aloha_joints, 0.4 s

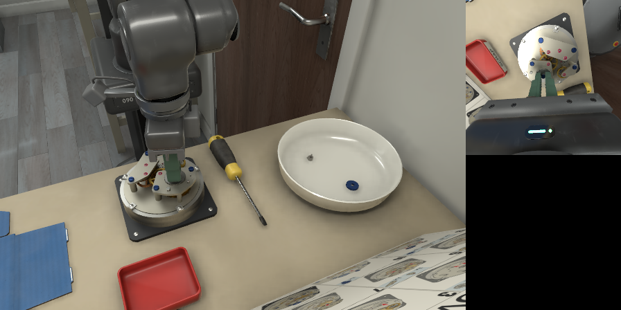R joints -3 40 84 0 56 108, 573 -42 76, 0 0 -100, -96 26 0, 8. Torso joints 460. Camera 975 -100 485, -68 27 -69, 36 93 1
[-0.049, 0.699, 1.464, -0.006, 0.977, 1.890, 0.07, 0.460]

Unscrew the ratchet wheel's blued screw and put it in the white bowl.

[-0.048, 0.698, 1.467, 0.000, 0.975, 0.965, 0.00, 0.460]
